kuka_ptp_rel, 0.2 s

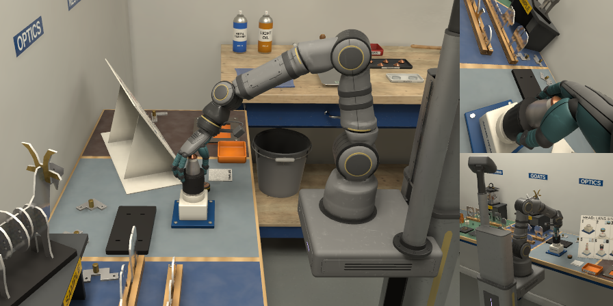R joints 5 2 -6 119 40 36 -68, 464 -4 976, -1 0 -100, 88 47 -1, 50, tips 12 9 105, 19 71 106, 3 71 105. Torso joints 516. Base. Camera 398 1151 1648, -2 -88 -47, -100 2 1

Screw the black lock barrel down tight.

PTP_REL {A1 0.76, A2 -1.81, A3 4.86, A4 1.96, A5 -21.14, A6 -5.46, A7 33.57}
GRIP(34.8)
